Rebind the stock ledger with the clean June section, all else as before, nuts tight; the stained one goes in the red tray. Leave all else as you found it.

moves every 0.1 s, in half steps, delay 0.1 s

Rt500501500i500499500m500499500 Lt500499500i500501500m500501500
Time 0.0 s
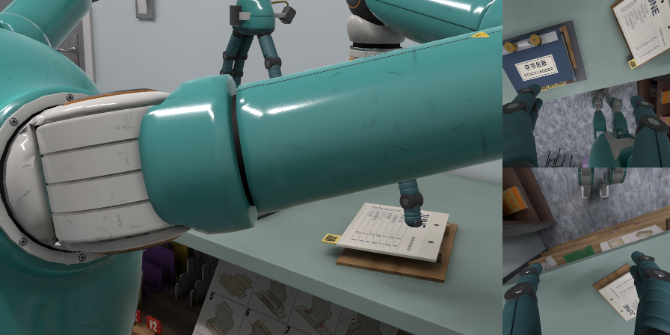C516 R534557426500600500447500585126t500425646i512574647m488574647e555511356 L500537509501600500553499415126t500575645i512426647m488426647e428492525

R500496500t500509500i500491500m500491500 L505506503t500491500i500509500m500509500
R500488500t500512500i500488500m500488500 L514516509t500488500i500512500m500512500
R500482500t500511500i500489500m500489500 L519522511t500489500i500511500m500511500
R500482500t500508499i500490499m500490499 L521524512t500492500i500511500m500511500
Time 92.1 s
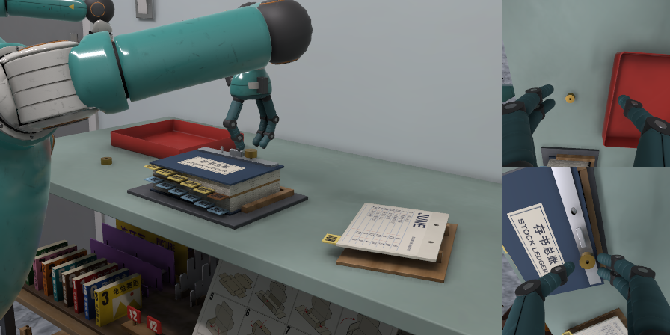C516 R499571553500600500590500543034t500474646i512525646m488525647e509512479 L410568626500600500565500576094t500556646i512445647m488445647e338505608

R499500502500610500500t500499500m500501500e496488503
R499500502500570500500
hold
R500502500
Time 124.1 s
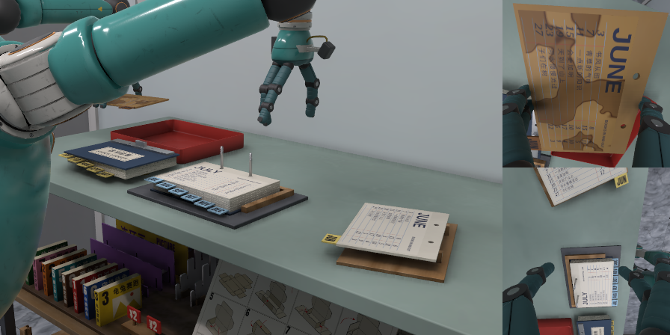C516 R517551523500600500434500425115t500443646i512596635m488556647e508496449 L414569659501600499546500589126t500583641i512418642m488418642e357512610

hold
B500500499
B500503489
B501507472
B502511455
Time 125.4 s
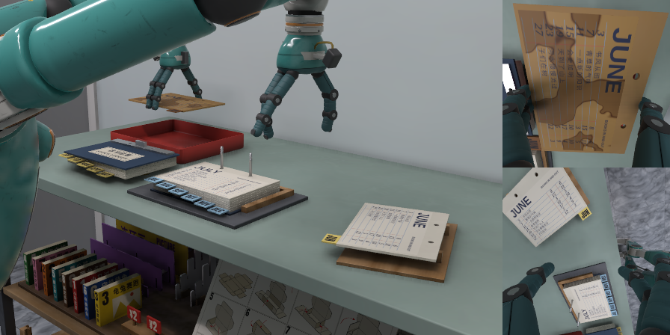C516 R519551495500600500418500443115t500443646i512596635m488556647e492496426 L451569652500600499566500575126t500583641i512418642m488418642e385512618

hold
hold
L500502500
L502514501
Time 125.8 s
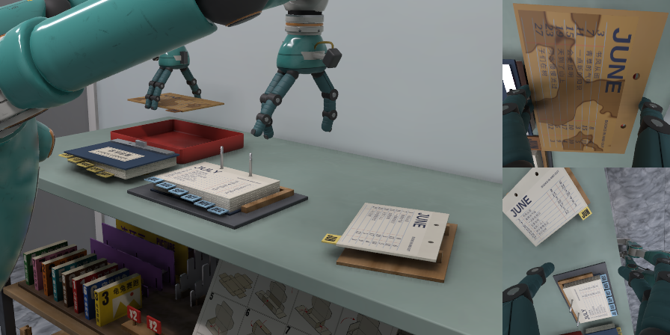C516 R519551495500600500418500443115t500443646i512596635m488556647e492496426 L451569652501600499566500575126t500583641i512418642m488418642e384512618

L506532501
L506552501498502499500
L504566500
L502572501
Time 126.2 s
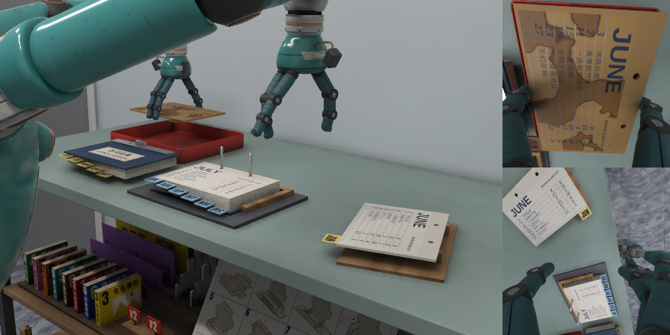C516 R519551495500600500418500443115t500443646i512596635m488556647e492496426 L452579652501600498566501575126t500583641i512418642m488418642e386517619

L500572500
L498562499
L498548499
L500534500
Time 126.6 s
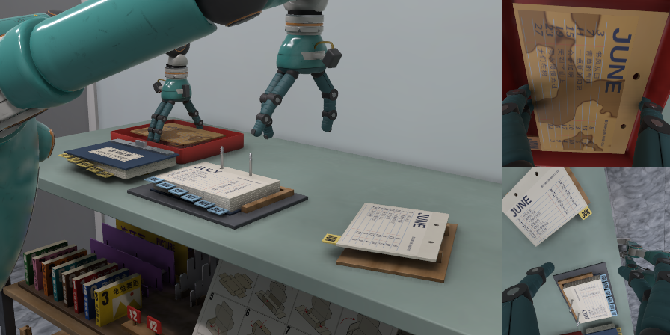C516 R519551495500600500418500443115t500443646i512596635m488556647e492496426 L452592652501600498566501575126t500583641i512418642m488418642e386523619

L500524500
L500514500
hold
L500502500499500502500
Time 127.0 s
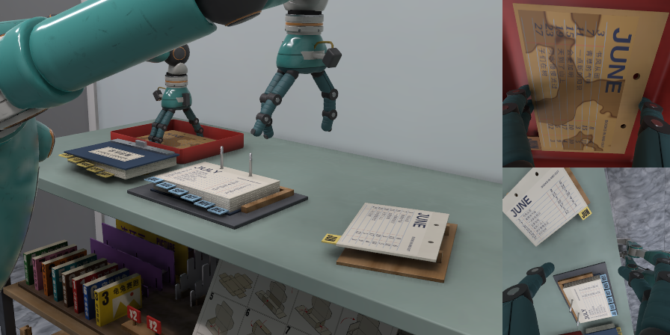C516 R519551495500600500418500443115t500443646i512596635m488556647e492496426 L452595652501600499566500575126t500583641i512418642m488418642e386525619

L500502500
hold
L500500500500500500500
hold
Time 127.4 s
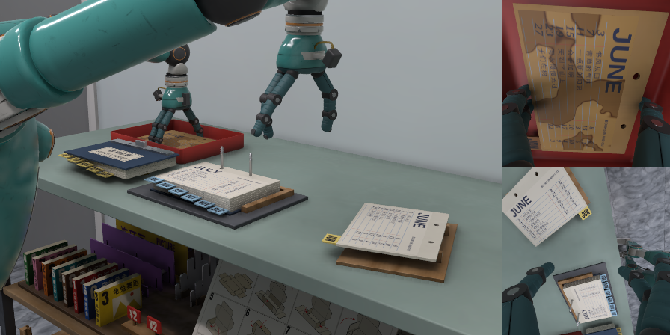C516 R519551495500600500418500443115t500443646i512596635m488556647e492496426 L452595652501600499566500575126t500583641i512418642m488418642e386525619

Lt500492503i500506503
hold
L500500500500500500500
hold
hold
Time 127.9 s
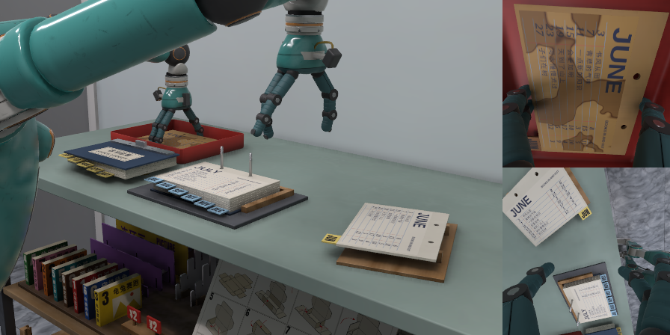C516 R519551495500600500418500443115t500443646i512596635m488556647e492496426 L453595652501600499566500575126t500583641i512418642m488418642e386525619

hold
R499500502 Lm500507503
R491504514500498500500 L500502500499500502500t500497502i500503501m500503501
R480506528500496500500 L498502499t500501500i500499500m500499500
R466512550500494500500 L498500499t500502499i500498499m500498499
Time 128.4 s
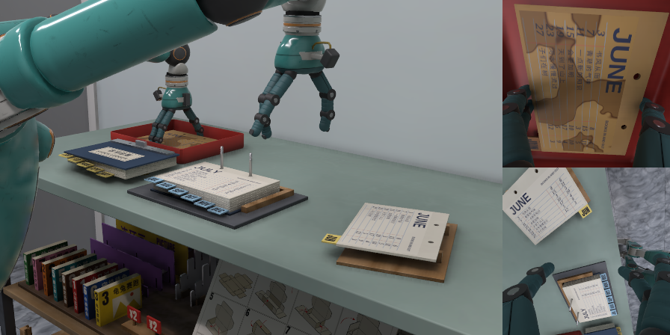C516 R517552498500600500419500442115t500443646i512596635m488556647e493496428 L452596652501600499566501575126t500584640i512418642m488418642e386525619

R452516570500490500500 L499498502t500502498i500497498m500497498
R443520586500488500500 L499498502t500503497i500496497m500496497
R437522592500488500500e508492580 L500492500m500496497
R436522595500488500500e504492587 L500476500t500502499
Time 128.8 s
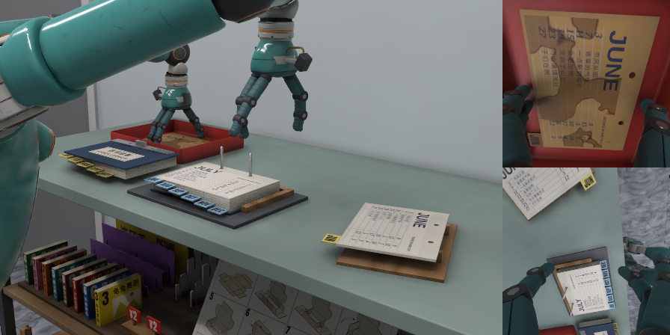C516 R505556515500600500424500436115t500443646i512596635m488556647e495495442 L452595652501600499566501575126t500587638i512414639m488414639e386525619

R433520596500488500500e500496591 L500456500
R434522595500488500500e496502594 L502434501t500501500
R435524593500486500500e491506596 L499424497
R442518587502488501500e486504589 L498412495
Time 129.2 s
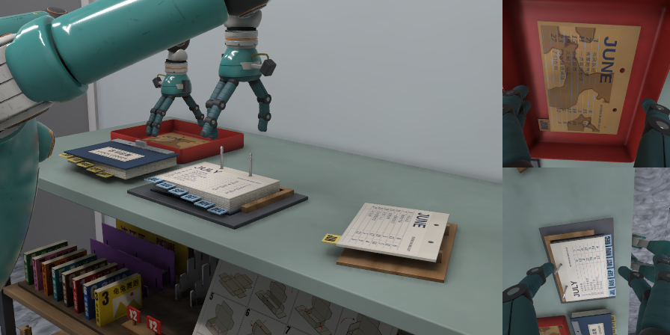C516 R491560535500600499430499429115t500443646i512596635m488556647e494495462 L452582652501600499566500575126t500588637i512413638m488412638e385519619

R449516573502490501500 L494418484499502502500
R463512553500492500500 L492426461500506500500
R476510535 L487438436500510500500
R489504517 L479448412500514500500
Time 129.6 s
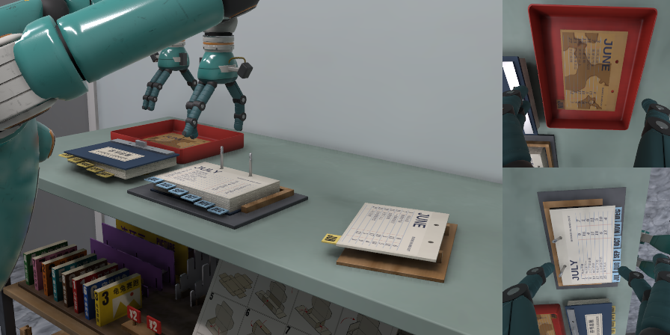C516 R483563548500600499434499425115t500443646i512596635m488556647e491496475 L451566644501600499569500572126t500588637i512413638m488412638e380510620

L475454396499516502500
L474458389499516502500
L475460388500516500500
L477462397500516500500
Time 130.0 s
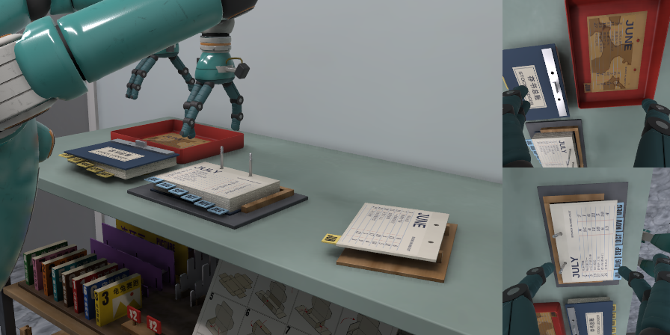C516 R482563548500600499434499425115t500443646i512596635m488556647e490496475 L445557621500600500577500563126t500588637i512413638m488412638e370504620

L480466413499514502500e487474494
L485476435499510502500
L490486457497506501500
L494494479
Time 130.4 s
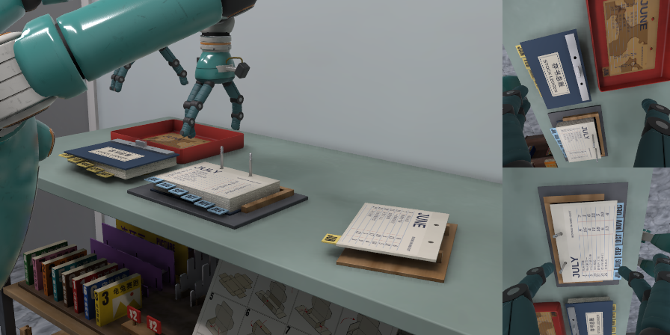C516 R482563548500600499434499425115t500443646i512596635m488556647e490496475 L441551607500600500582500557126t500588637i512413638m488412638e368500619

hold
L501500498500500500500
hold
hold
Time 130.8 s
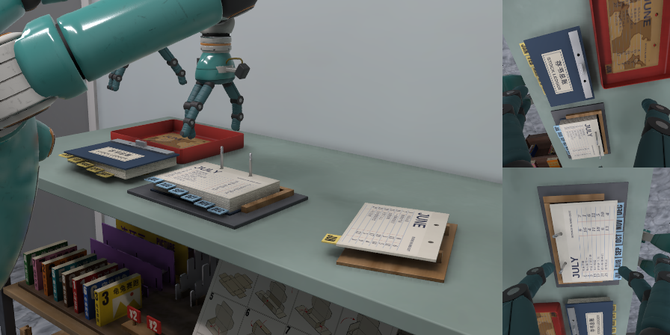C516 R482563548500600499434499425115t500443646i512596635m488556647e490496475 L441551606500600500582500557126t500588637i512413638m488412638e368500619

Rt500492499i500502499m500507499
Rt500477494i500504497m500523495
Rt500464486i500505495m500534489
Rt500465482i500504495m500538483
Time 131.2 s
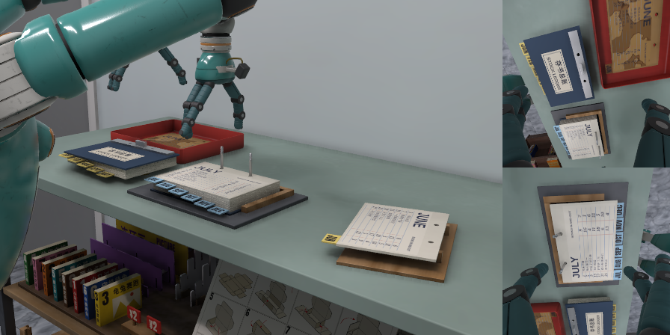C516 R482563548500600499434499425126t500422641i512599632m488576643e490496475 L441551606500600500582500557126t500588637i512413638m488412638e368500619

hold
Rt500488491m500514491
hold
hold
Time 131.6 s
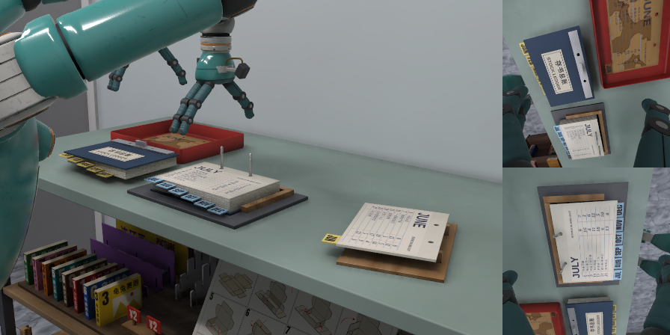C516 R482563548500600499434499425126t500399626i512600630m488602629e490496475 L441551606500600500582500557126t500588637i512413638m488412638e368500619

R514502489500506500500t500504504i500495503m500496503
R529502476500514500500m500494503
R553502459500524500500t500505505m500495503
R572502444500532500500t500504503i500498501m500496502
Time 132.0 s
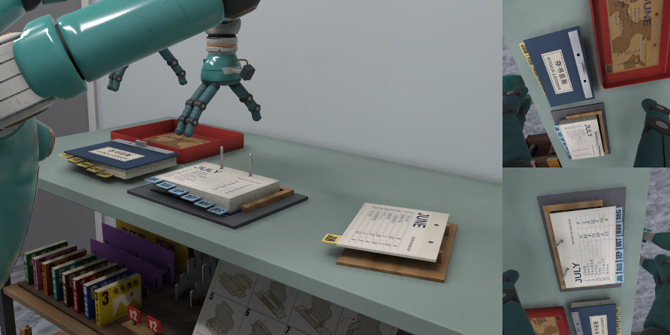C516 R488564544500600499427499432126t500402630i512595633m488597632e492496470 L441551606500600500582500557126t500588637i512413638m488412638e368500619

R590504430500540500500i500497502m500499501
R599504424500546500500i500499500m500498501
R604504419500548500500
R604502419500548500500
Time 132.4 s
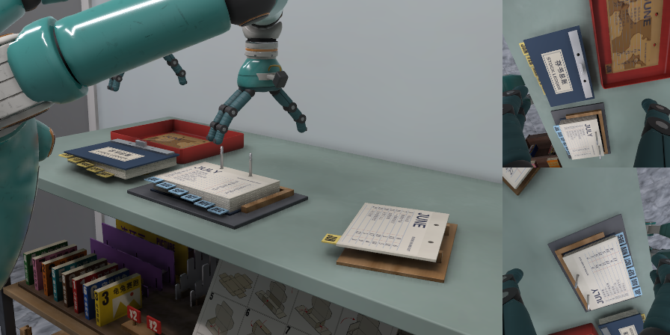C516 R509564528499600500409499458126t500405631i512593634m488595633e496498455 L441551606500600500582500557126t500588637i512413638m488412638e368500619

R604504419500548500500e505506449
R606504420501548498500
R605504422499548497500
R604504419498550499500
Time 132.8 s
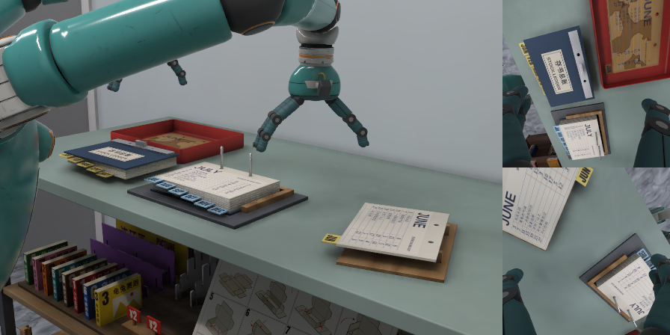C516 R532565511499600500400499493126t500405631i512593634m488594634e497501446 L441551606500600500582500557126t500588637i512413638m488412638e368500619

R603504421500548500500
R600504422500546500500
R590510430498542499500
R575516443499536497500
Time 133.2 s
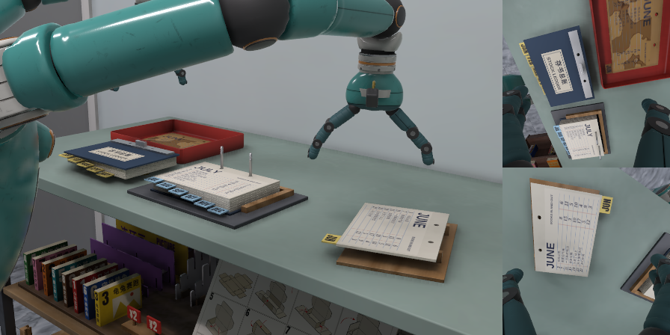C516 R553567495498600500404498527126t500405631i512593634m488594633e499505444 L441551606500600500582500557126t500588637i512413638m488412638e368500619

R548524466499522497500
R524526483501510498500
R507518495
hold
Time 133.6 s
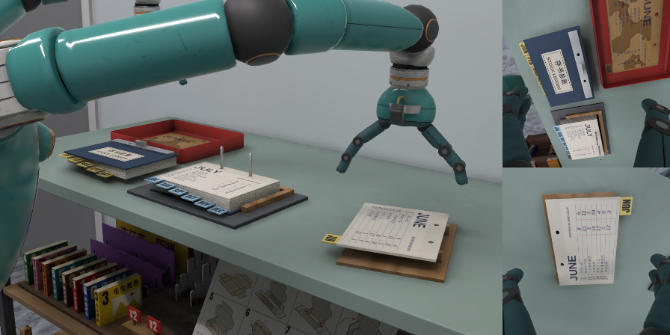C516 R560571490499600501407499538126t500405631i512593634m488594633e500509446 L441551606500600500582500557126t500588637i512413638m488412638e368500619

R499500502498500499500
hold
hold
hold
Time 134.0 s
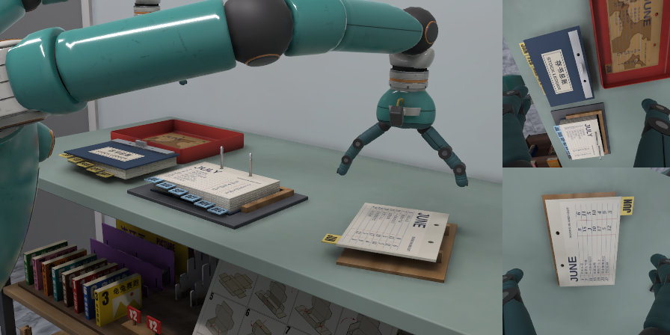C516 R560571490499600500407499538126t500405631i512593634m488594633e500509446 L441551606500600500582500557126t500588637i512413638m488412638e368500619

hold
R500516500t500504503i500495504m500495503
R500536500
R500558500t500503503m500495503
R500570500500502500500t500503503m500496503e505524503
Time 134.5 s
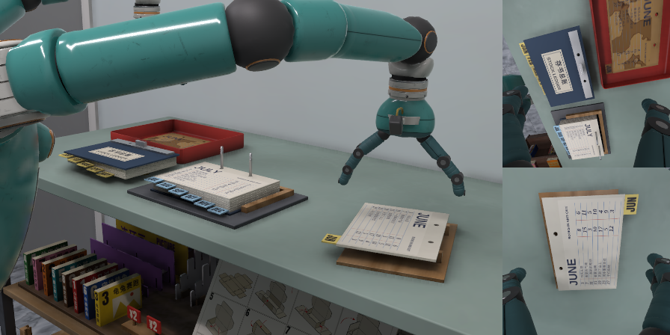C516 R560578490499600500407499538126t500408634i512588638m488590636e500512446 L441551606500600500582500557126t500588637i512413638m488412638e368500619

R500568500t500503503e505522504
R501556498t500502501i500497501
R499546497t500501501i500499500
R500532500
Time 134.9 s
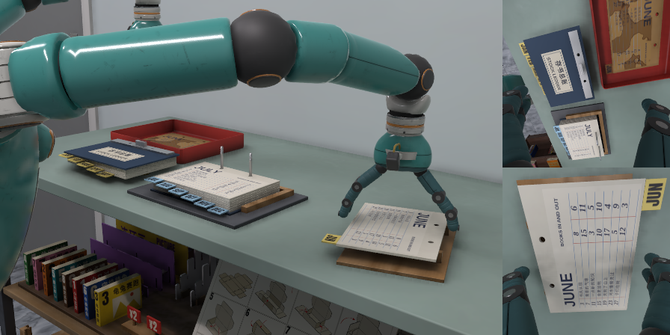C516 R560591489499600500408499539126t500411636i512586639m488587638e501517446 L441551606500600500582500557126t500588637i512413638m488412638e368500619

R500518500i500502500
R500506500i500501500
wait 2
Rt500507504i500494504m500495503
hold
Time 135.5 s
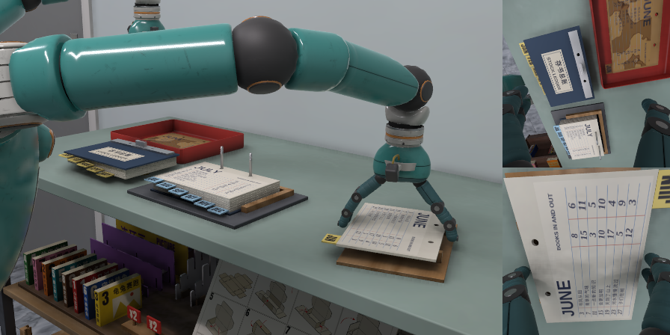C516 R560593489499600500408499539126t500411637i512587639m488587638e501518446 L441551606500600500582500557126t500588637i512413638m488412638e368500619

Rt500506504m500495503
Rt500499499i500494503m500496502
Rt500499500i500498501m500501500
Rt500503501i500497501m500499500
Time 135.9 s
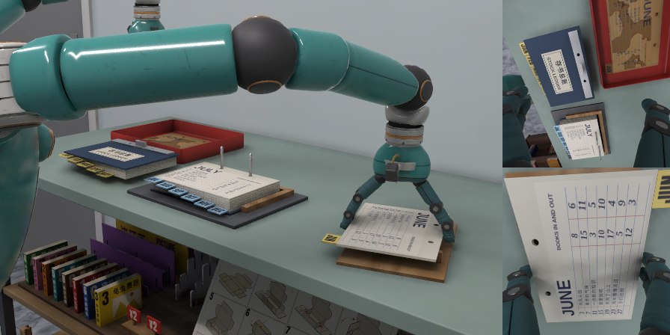C516 R560593490499600500408499539126t500415639i512582642m488582641e501518446 L441551606500600500582500557126t500588637i512413638m488412638e368500619

Rt500508504i500496502m500497502
Rt500509504i500495502m500496502
Rm500496502
Ri500494503m500495502
Rt500506503
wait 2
R500484500
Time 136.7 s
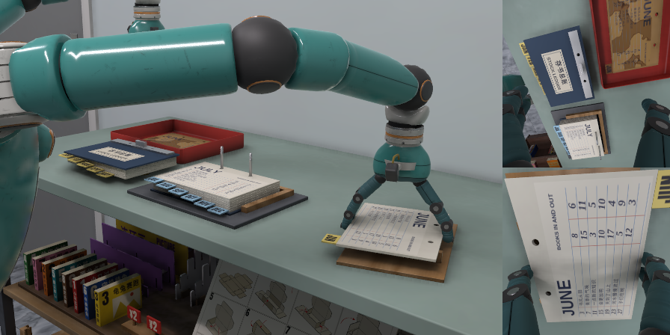C516 R560593489500600500408500539126t500417641i512582642m488582641e501518446 L441551606500600500582500557126t500588637i512413638m488412638e368500619

R497468501
R492456507
R482452514
R465446525
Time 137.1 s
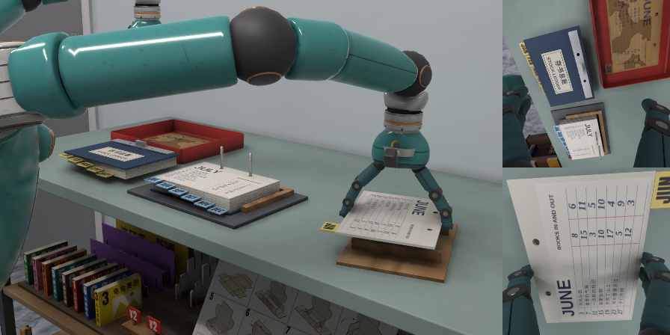C516 R558585491500600500408500539126t500417641i512582642m488582642e501513445 L441551606500600500582500557126t500588637i512413638m488412638e368500619

R449444540
R435446551497494501500
R425452557497486501500
R417466564500472500500
